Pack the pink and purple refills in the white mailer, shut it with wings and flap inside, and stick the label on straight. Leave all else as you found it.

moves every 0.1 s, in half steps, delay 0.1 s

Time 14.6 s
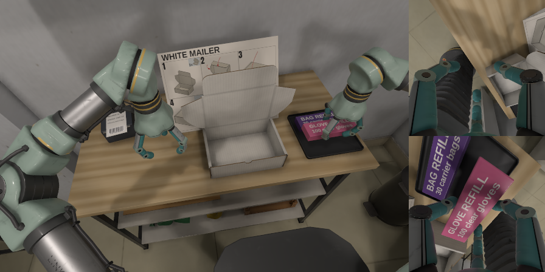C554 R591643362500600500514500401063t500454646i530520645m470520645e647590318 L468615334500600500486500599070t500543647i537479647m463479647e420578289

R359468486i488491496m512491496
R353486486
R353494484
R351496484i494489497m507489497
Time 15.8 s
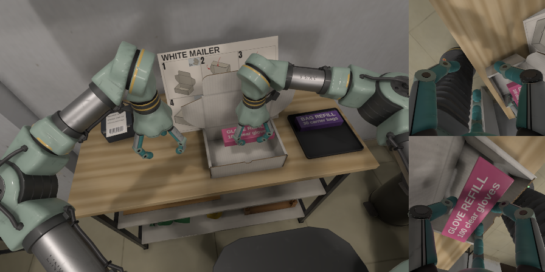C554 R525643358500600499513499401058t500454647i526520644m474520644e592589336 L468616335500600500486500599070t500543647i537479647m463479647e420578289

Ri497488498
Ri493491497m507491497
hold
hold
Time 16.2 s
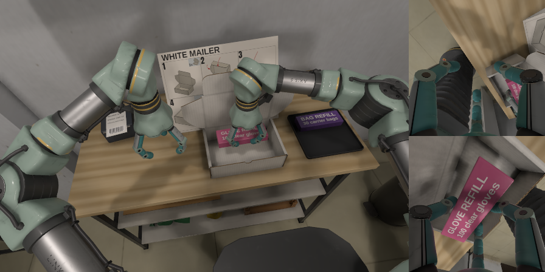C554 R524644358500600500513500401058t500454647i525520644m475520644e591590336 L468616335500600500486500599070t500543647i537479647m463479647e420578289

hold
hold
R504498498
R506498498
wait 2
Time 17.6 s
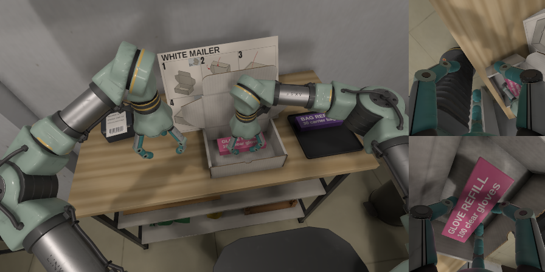C554 R524659358500600500513500401058t500454647i525520644m475520644e591600337 L468616335500600500486500599070t500543647i537479647m463479647e420578289

R502542498e496540500
R502524498
hold
Ri494489497m506489497
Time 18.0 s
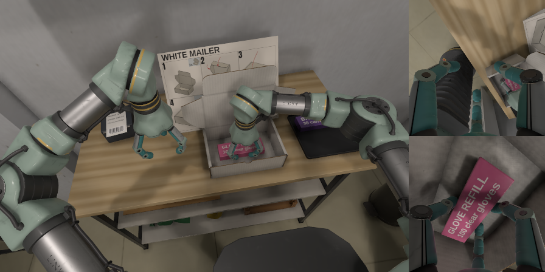C554 R524665358500600500513500401058t500454647i525520644m475520644e591605337 L468616335500600500486500599070t500543647i537479647m463479647e420578289

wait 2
Rt500509499i497495499m503494499
Rt500501500i499500500m501500500
Rt500499500i501501500m499501500
Rt500497500i503501500m497501500
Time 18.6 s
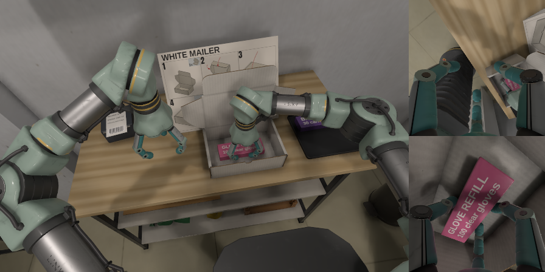C554 R524665358500600500513500401060t500453647i525521645m475521645e591605337 L468616335500600500486500599070t500543647i537479647m463479647e420578289

Rt500497500i504501500m496501500
Rt500493500i513504501m487504501
R502496498t500485500i523508501m477509501
Rt500488500i521507502
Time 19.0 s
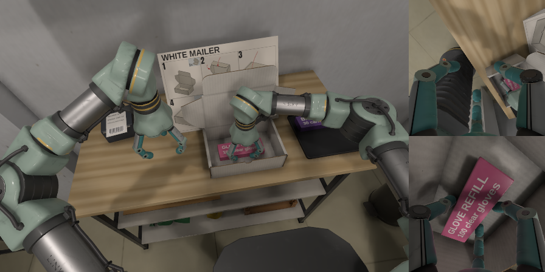C554 R524665358500600500513500401075t500447647i533524645m466524645e591605337 L468616335500600500486500599070t500543647i537479647m463479647e420578289

Rt500495500m487505501
Rt500501499i506502500m494501500
Rt500502500
hold
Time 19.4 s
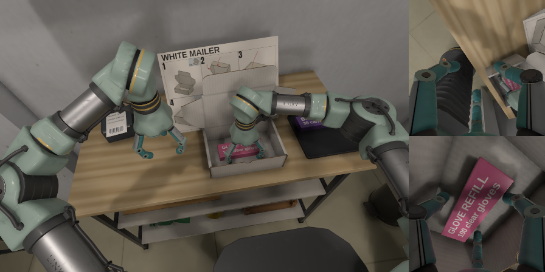C554 R524665358500600500513500401104t500440647i552530647m448530646e591605337 L468616335500600500486500599070t500543647i537479647m463479647e420578289

hold
R504496498
R504488498
R504476496
R504454494
R504428492
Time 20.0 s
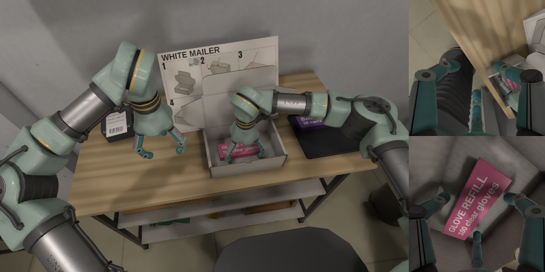C554 R524662358500600500514500401104t500440647i552530647m448530646e592603337 L468616335500600500486500599070t500543647i537479647m463479647e420578289

R508402492
R518384493
R546394497
R584424505
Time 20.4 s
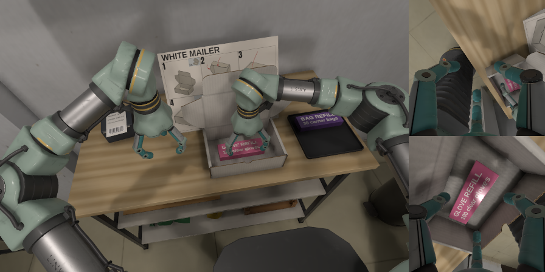C554 R526646357500600500513500401104t500440647i552530647m448530646e594592336 L468616335500600500486500599070t500543647i537479647m463479647e420578289

R619460512
R641484516
R647494518
R647496520
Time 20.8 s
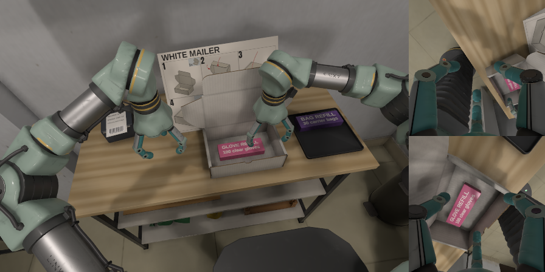C554 R547641360499600500513500401104t500440647i552530647m448530646e612588333 L468616335500600500486500599070t500543647i537479647m463479647e420578289

R645496520
R647498518
R645500520
R646500524
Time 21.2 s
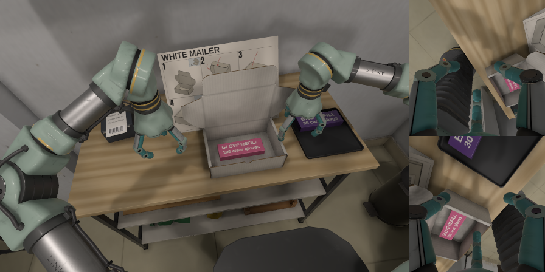C554 R570641363499600500514500401104t500440647i552530647m448530646e631588327 L468616335500600500486500599070t500543647i537479647m463479647e420579289

R634508537
R619518552
R596530569
R575538584
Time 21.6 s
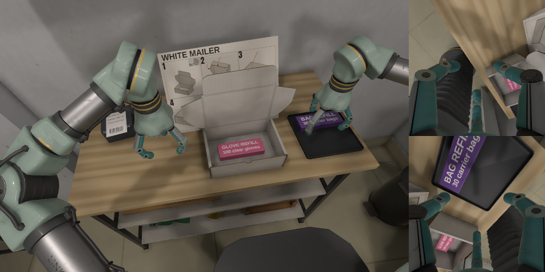C554 R590644371499600500514500401104t500440647i552530647m448530646e641589322 L468615334500600500486500599070t500543647i537479647m463479647e420579289

R555542585
R540538576
R527528555
hold
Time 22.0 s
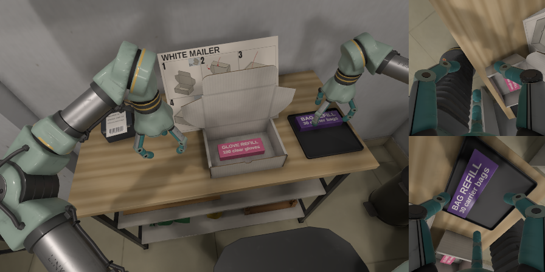C554 R599651384499600499513499401104t500440647i552530647m448530646e637592325 L468616335500600500486500599070t500543647i537479647m463479647e420579289

hold
R500498500
hold
hold
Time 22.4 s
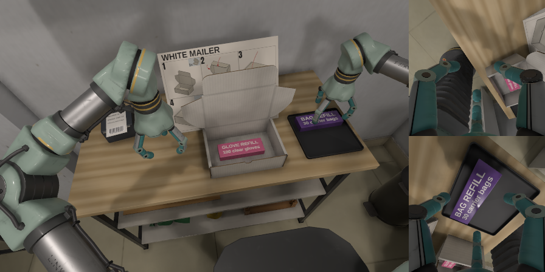C554 R599651386500600500513500401104t500440647i552530647m448530646e637593325 L468616334500600500486500599070t500543647i537479647m463479647e420578289

R500518498t500505500i496497500m504497500
R500536498t500513500i490493500m511493500
R502554498i490493500m511493500
R502558498i490494500m511494500
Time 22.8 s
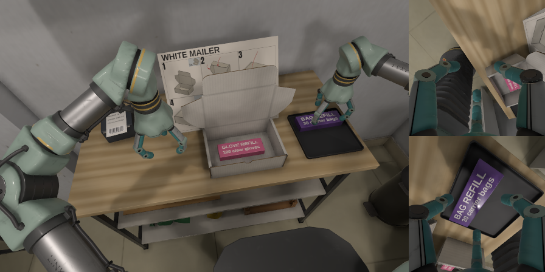C554 R599656386500600500514500401084t500450647i544525647m457525646e637595325 L468616335500600500486500599070t500543647i537479647m463479647e420578289

R502556498t500503500i489494500m511494500
R500548496t500504500i490495500m505497500
R500532496t500510500i496498500m504498500
Rt500501500i500499500m500499500
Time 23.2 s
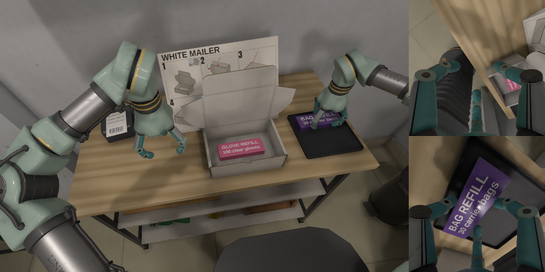C554 R600664386500600500513500401070t500453647i534522647m465522646e637600325 L468616335500600500486500599070t500543647i537479647m463479647e420578289

R500506498t500506499i494494499m508494499
Rt500512497i486489496m515489496
Rt500518496i482487494m519487494
Ri485488494m514487494
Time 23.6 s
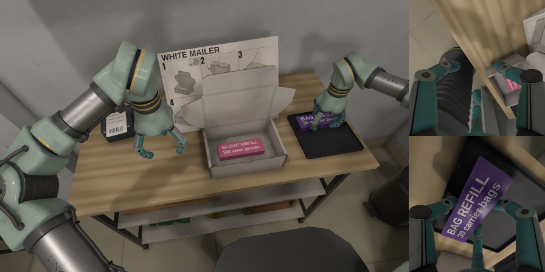C554 R600665386500600500513500401060t500454646i527520645m473520645e637601325 L468616335500600500486500599070t500543647i537479647m463479647e420579289

Rt500521496i489486496m510486496
Rt500520497i489488496m510488496
Rt500520496i491488496
hold
hold
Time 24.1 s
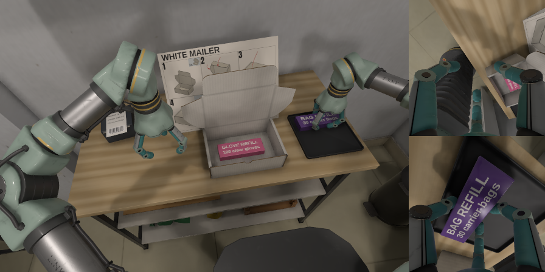C554 R599665386500600500513500401054t500454647i522519645m478519644e637601325 L468616335500600500486500599070t500543647i537479647m463479647e420578289

hold
Rt500519496i493488496m507488496
R498498498
Ri494488496m506488496
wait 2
R501474484
R500448470
R495418452
